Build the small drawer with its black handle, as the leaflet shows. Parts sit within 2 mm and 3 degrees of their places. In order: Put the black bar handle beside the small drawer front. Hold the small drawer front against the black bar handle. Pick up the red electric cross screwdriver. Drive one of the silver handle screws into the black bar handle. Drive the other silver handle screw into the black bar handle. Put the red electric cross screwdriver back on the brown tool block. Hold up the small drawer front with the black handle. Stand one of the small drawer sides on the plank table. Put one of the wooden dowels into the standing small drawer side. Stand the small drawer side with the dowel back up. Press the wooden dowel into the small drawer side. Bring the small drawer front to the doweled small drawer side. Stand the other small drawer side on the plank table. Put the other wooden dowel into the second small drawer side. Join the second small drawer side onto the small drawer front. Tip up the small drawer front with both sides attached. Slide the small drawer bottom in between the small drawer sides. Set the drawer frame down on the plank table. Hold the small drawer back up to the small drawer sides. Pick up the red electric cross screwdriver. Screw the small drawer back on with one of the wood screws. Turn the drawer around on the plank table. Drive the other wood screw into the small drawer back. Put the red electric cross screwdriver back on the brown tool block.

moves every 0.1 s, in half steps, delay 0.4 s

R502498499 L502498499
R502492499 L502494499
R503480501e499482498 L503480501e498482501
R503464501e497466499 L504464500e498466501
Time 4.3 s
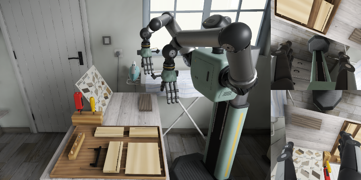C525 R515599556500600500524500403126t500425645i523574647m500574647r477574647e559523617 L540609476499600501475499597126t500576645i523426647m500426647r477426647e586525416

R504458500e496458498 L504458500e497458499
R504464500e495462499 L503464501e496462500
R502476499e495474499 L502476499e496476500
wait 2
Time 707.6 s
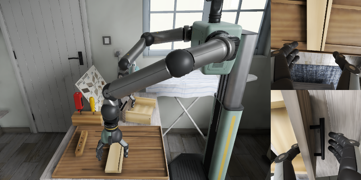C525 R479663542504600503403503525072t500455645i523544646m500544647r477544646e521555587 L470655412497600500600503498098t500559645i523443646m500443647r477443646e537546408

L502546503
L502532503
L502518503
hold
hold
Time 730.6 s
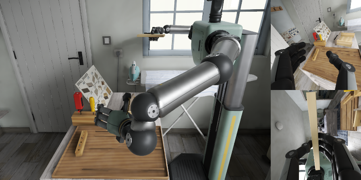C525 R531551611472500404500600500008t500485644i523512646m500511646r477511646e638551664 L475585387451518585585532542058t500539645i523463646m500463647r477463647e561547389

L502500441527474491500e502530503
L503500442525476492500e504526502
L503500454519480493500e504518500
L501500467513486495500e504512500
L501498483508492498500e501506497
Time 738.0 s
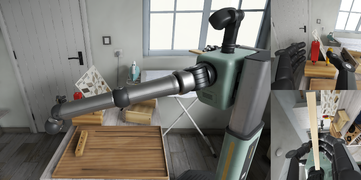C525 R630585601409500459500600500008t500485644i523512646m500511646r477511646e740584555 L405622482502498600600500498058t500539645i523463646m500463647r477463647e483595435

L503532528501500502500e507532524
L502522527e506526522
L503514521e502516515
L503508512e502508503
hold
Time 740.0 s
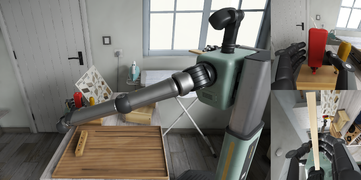C525 R630585601409500459500600500008t500485644i523512646m500511646r477511646e740584555 L405638508504497600600499496058t500539645i523463646m500463647r477463647e485606444

Lt500495500i500505500m500505500r500505500
Lt500495500
Lt500495500i500505500m500505500r500505500
Lt500495500i500505500m500505500r500505500
Lt500495500i500505500m500505500r500505500
Lt500495500i500505500m500505500r500506500
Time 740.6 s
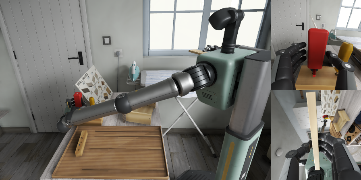C525 R630585601409500459500600500008t500485644i523512646m500511646r477511646e740584555 L405638508504497600600499496051t500536645i523467646m500467647r477466647e485606444

Lt500495500i500505500m500505500r500506500
Lt500494500i500505500m500505500r500501500
Lt500499500i500501500m500501500r500501500
Lt500486496i500506499m500507498r500508498
Lt500472489i500513496m500514495r500516495
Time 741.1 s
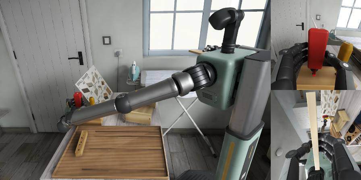C525 R630585601409500459500600500008t500485644i523512646m500511646r477511646e740584555 L405638508504497600600499496040t500531645i523473647m500472647r477472647e485606444

Lt500463482i500520493m500520493r500521493
Lr500521493
Li500520494m500521494r500522493
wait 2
L502486499
L503472498
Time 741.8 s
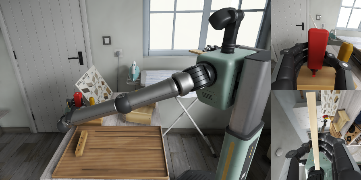C525 R630585601409500459500600500008t500485644i523512646m500511646r477511646e740584555 L405638508504497600600499496035t500527644i523474646m500474647r477474647e485606444

R503498498 L503456498
L503444498
L503438498
L503438498
L502434496
L503428489
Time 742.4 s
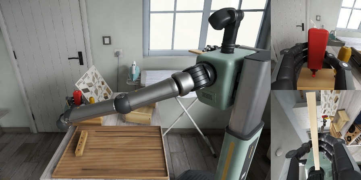C525 R630585601409500459500600500008t500485644i523512646m500511646r477511646e740584555 L405632508504497600600499496035t500527644i523474646m500474647r477474647e484602437

L503428470
L501434451
L500452446
L502472452
L502486473
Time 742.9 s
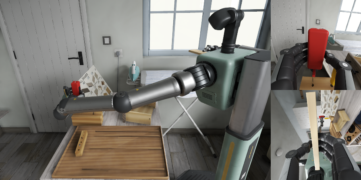C525 R630585601409500459500600500008t500485644i523512646m500511646r477511646e740584555 L405615507504497600600499496035t500527644i523474647m500474647r477474647e485594428

L502494492
hold
hold
hold
R503488498e499490503 L503486498e500492500
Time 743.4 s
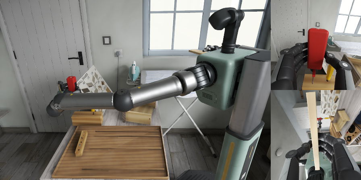C525 R630585601409500459500600500008t500485644i523512646m500511646r477511646e740584555 L405606496504497600600500496035t500527644i523474647m500474647r477474647e485590423

R503472498e499474503 L503470498e500476500
R503458498e499464503 L503456498e500464500
R503452498e499464503 L504450500e500460500
R504458500t500530484i500480490m500478489e499466503 L504456500e500462500
R503462501e499464503 L504458500e500464500
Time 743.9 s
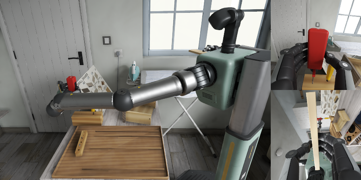C525 R630583601409500459501600500008t500485644i523512646m500511646r477511646e740582555 L404605496505497600600499495035t500527644i523474647m500474647r477474647e485588423

R502464499e499464503 L504462500e499466503
R503470498e499468503 L503466498e499468503
R503480498e499468503 L503478498e499472505
Le500486504
Lt500466484i500521493m500521493
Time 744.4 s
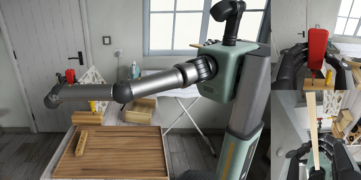C525 R630571601409500459501600500008t500485645i523511646m500511646r477511646e740572555 L405593496505497600600500495035t500527644i523474647m500474647r477474647e485577423

hold
hold
R504498500
B500499503
B501498510
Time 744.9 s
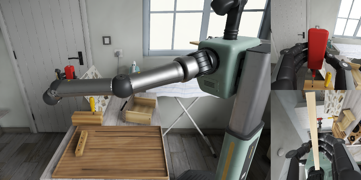C525 R630568601409500459500600500008t500485645i523511646m500511646r477511646e740568555 L405590496505497600600500495035t500527644i523474646m500474647r477474647e485574423

B503495521
B504493531
L503496501 B505491541
B506489550
B507487558
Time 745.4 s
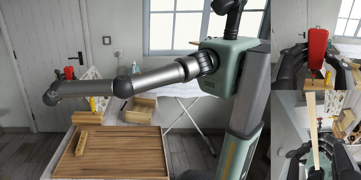C525 R626568602410500456500600500008t500485645i523511646m500511646r477511646e738568560 L405590489501497600600500499035t500527644i523474646m500474647r477474647e488574420

B508486565
B508485569
B509484574
B510484576
B510484578
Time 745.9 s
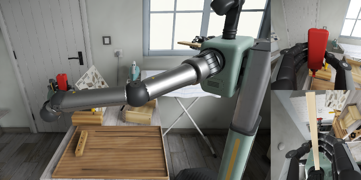C525 R603568607421500439500600500008t500485645i523511646m500511646r477511646e721568588 L408590452481497598598500519035t500527644i523474646m500474647r477474647e504574401

B510483578
B509483576
B509484574
B508486569
B508487563
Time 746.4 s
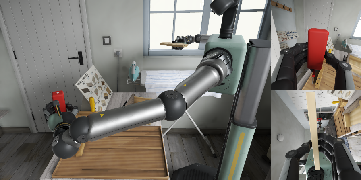C525 R568568605442500419501600500008t500485645i523511646m500511646r477511646e687568621 L427590401454497589589500546035t500527644i523474646m500474647r477474647e533574379

B507488556
B506489547
B504491538
B503494529
B502496518
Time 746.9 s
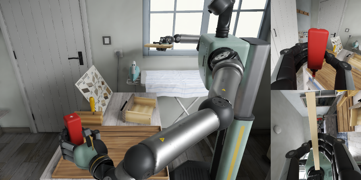C525 R540568595464500407500600500008t500485645i523511646m500511646r477511646e651568641 L455590362433497574574500567035t500527644i523474646m500474647r477474647e563574368

B501498508
hold
hold
hold
R503504498500498493500 L492500521500496500500
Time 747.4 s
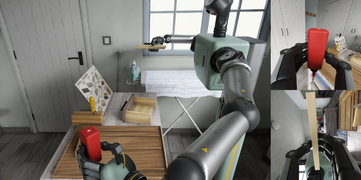C525 R530568590473500404500600500008t500485645i523511646m500511646r477511646e636568646 L468590349426497567567500574035t500527644i523474646m500474647r477474647e575574366

R505510492501498486500 L483506541500492500500
R504512491500498484500 L482508548500492500500e495544510
R504512491501498486500 L485506544500494500500e498550515
R504510491501498486500 L487504540500494500500
R505510492501496486500 L488502538498492501500
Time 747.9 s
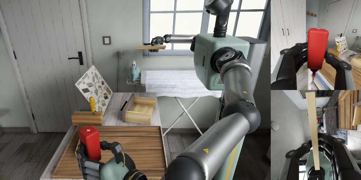C525 R530570589474502403506600501008t500485645i523511646m500511646r477511646e636567646 L465591354424497565565499576035t500527644i523474646m500474647r477474647e576577366

R505512490501496483500 L485502542499492503500e520566518
R505518485502496476500 L475508564501488502500e521586532
R505524481504496467500 L464512584501484502500e515600549
R505528478504494465500 L460516589500482500500
R504528476504496465500 L460516592500482500500
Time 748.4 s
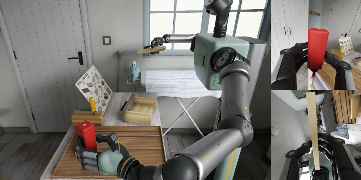C525 R531573586477507403521598502008t500485645i523511646m500511646r477511646e634566647 L460594365420498559559500580035t500527644i523474646m500474647r477474647e578594370

R506528475507496465500 L461516594501480502500
R506526475510496466500 L462516593501480502500t500466485i500521492m500522492
R506526475512498465500 L461516591501482502500
R506528475512498465500 L460516592501484502500
R507530473513498467500 L459518595500482500500
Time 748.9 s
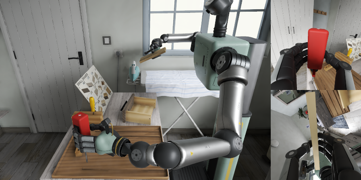C525 R531581580485517403551585507008t500485645i523511646m500511646r477511646e628563649 L449600388411499545545499589035t500527644i523474646m500474647r477474647e580618385

R505528474514500468500 L460518592500482500500
R505528474515500467500 L461518594500482500500
R507528473517500466500 L461518594500482500500
R506528471518500468500 L461520594500482500500
R506528471519502470500 L460518589500482500500e472518578
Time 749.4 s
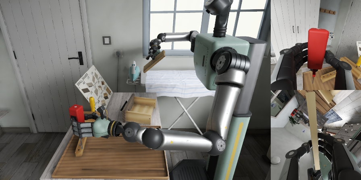C525 R532590573495531405576563516008t500485645i523511646m500511646r477511646e619561650 L436607413404499529529499596035t500527644i523475646m500474646r477474647e576632405

R508530470522504470500 L466520579500484500500e474510569
R508530470523504472500 L474524565500488500500
R506530468524504474500 L482530544499492503500
R505530466525504476500 L489532525501494502500
R505530466528506476500 L498528508500498500500
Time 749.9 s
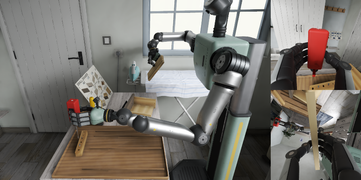C525 R534599565505547412591533523008t500485645i523511646m500511646r477511646e607561651 L425613437401500512512498599035t500527644i523475646m500474646r477474647e570638426

R505532466529506478500 L502518499
R507532465528508481500 L503510498500500500500
R509532464529508482500e432490485
R507534465530510484500
R506534464531510486500
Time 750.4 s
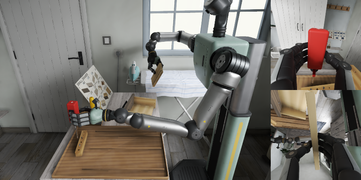C525 R534609557515565426597504523008t500485645i523511646m500511646r477511646e591561650 L422621443400499508508499600035t500527644i523475646m500474646r477474647e569639434

R508536463532510488500
R508538463534512491500
R510538462535512496500
R510538459534512498500
R510540459533514501500
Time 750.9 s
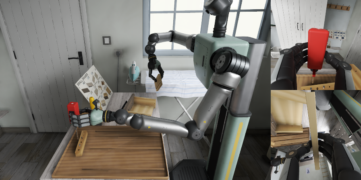C525 R536620548520581445598484512008t500485645i523511646m500511646r477511646e572559643 L422622443400500508508499600035t500527644i523475646m500474646r477474647e569640434

R510542459533514504500e412484424
R509542457533514508500e411464411
R509542457532514511500e415452397
R512544458530514515500e422454386
R510546459526512517500e431466373
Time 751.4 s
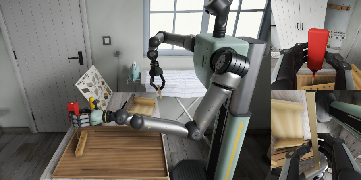C525 R538632538516594472598481494008t500485645i523511646m500511646r477511646e548557628 L422622443400500508508499600035t500527644i523475646m500474646r477474647e569640434

R505548469521510515500e449478388
R500552481514508512500e466496416
R494554494e482522455
R492554502
R491544505500500500500t500531483i500482491r500481490
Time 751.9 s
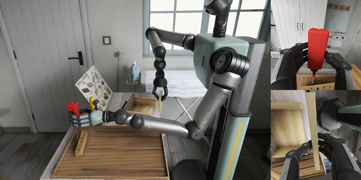C525 R539646527502600497598498479008t500485645i523511646m500511646r477511646e528547596 L422622443400500508508499600035t500527644i523475646m500474646r477474647e569640434

R495530503
R500512500
hold
hold
hold
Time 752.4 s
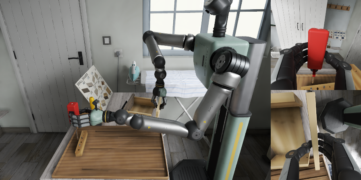C525 R536659527499600500597501477008t500485645i523511646m500511646r477511646e525554590 L422622443400500508508499600035t500527644i523475646m500474646r477474647e569639434

L504506500
L505514497
L507518496
L507516496
L505510497
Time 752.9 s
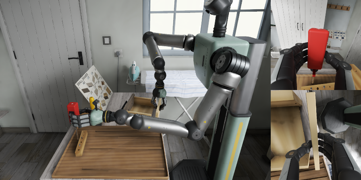C525 R536659526499600500597501477008t500485645i523511646m500511646r477511646e525554590 L422623443400499508508499600035t500527644i523475646m500474646r477474647e569640434

hold
hold
hold
L501504502
L501510502
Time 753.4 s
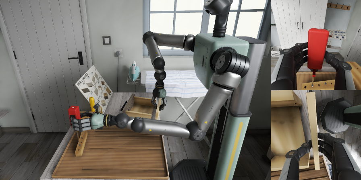C525 R536659526499600500597501477008t500485645i523511646m500511646r477511646e525554590 L422627442400500508508499600035t500527644i523475646m500474646r477474647e571640434

L502510503
L504508502
L503508501
L503508501
L503510501
L502512499
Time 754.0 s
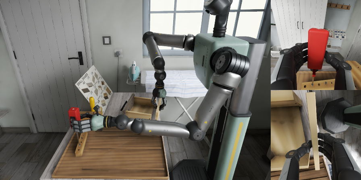C525 R536659526499600500597501477008t500485645i523511646m500511646r477511646e525554590 L422629442400499508508499600035t500527644i523475646m500474646r477474647e571640434

L503514498
hold
L504514500
hold
hold
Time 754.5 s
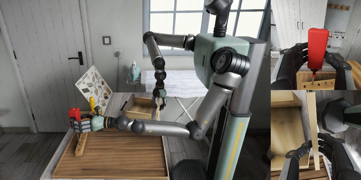C525 R536659527499600500597501477008t500485645i523511646m500511646r477511646e525554590 L422630442400498508508499600035t500527644i523475646m500474646r477474647e571640434

hold
hold
hold
hold
L502498499
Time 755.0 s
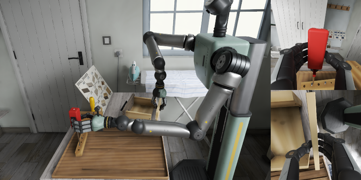C525 R536659527499600500597501477008t500485645i523511646m500511646r477511646e525554590 L423630443400498508508498600035t500528644i523475646m500475646r477474647e571640435

L503492498
L503486498
L503482501
L503480501
L503482501
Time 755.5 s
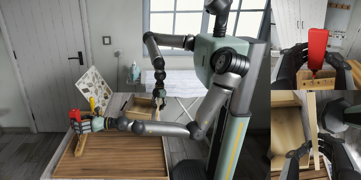C525 R536659526499600500597501477008t500485645i523511646m500511646r477511646e525554590 L423631442400500508508498600035t500528644i523475646m500475646r477474647e571641434

L503486501
hold
hold
hold
L497494499
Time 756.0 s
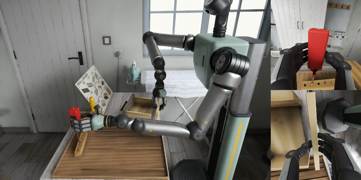C525 R536659526499600500597501477008t500485645i523511646m500511646r477511646e525554590 L423628442400500508508499600035t500528644i523475646m500475646r477474647e571640434

L492492498
L493492497
hold
hold
hold
hold
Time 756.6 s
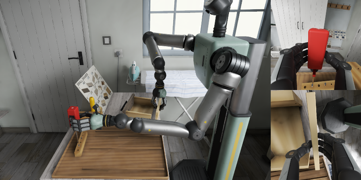C525 R536659526499600500597501477008t500485645i523511646m500511646r477511646e525554590 L421627442400500508508499600035t500528644i523475646m500475646r477474647e569640434

L505498501
L505502501
L505502501
L504502502
hold
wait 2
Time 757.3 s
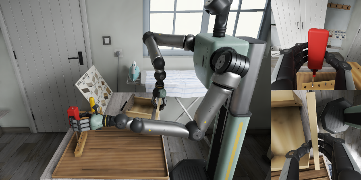C525 R536659526499600500597501477008t500485645i523511646m500511646r477511646e525554590 L422628442400500508508499600035t500528644i523475646m500475646r477474647e570640434

hold
hold
L504496500
Rr500482491
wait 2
L502496499
L500496500
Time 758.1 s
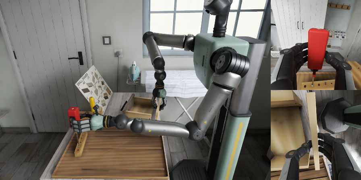C525 R536659526499600500597501477008t500485645i523511646m500511646r477511646e525554590 L422628442400500508508499600035t500528644i523475646m500475646r477474647e570640434

hold
L499496503
hold
L503496501
hold
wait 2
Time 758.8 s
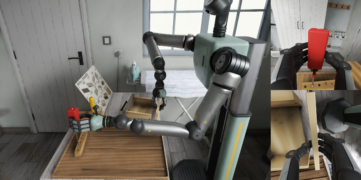C525 R536659526499600500597501477008t500485645i523511646m500511646r477511646e525554590 L421628442400500508508499600035t500528644i523475646m500475646r477474647e570640434

L503502501
L503506501
L504508502
L504508502
L503508501
L503506501
L503508501
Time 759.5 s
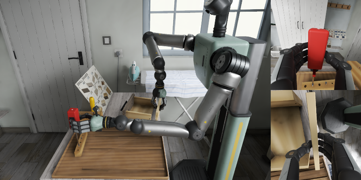C525 R536659526499600500597501477008t500485645i523511646m500511646r477511646e525554590 L421629442400499508508499600035t500528644i523475646m500475646r477474647e570640434

hold
hold
hold
hold
hold
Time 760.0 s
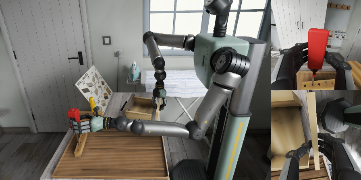C525 R536659527499600500597501477008t500485645i523511646m500511646r477511646e525554590 L422630442400499508508499600035t500528644i523475646m500475646r477474647e570640435

hold
hold
hold
hold
hold
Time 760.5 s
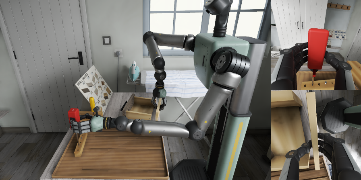C525 R536659527499600500597501477008t500485645i523511646m500511646r477511646e525554590 L422630442400499508508499600035t500528644i523475646m500475646r477474647e570640435

hold
hold
hold
hold
hold
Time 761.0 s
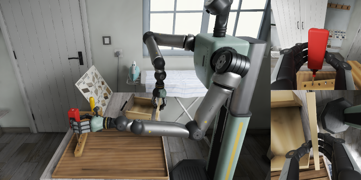C525 R536659527499600500597501477008t500485645i523511646m500511646r477511646e525554590 L422630442400499508508499600035t500528644i523475646m500475646r477474647e570640435

hold
hold
hold
Lt500466486
hold
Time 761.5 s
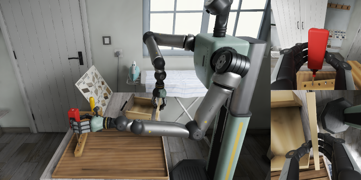C525 R536659527499600500597501477008t500485645i523511646m500511646r477511646e525554590 L422630442400499508508499600035t500528644i523475646m500475646r477474647e570640435

hold
hold
hold
hold
hold
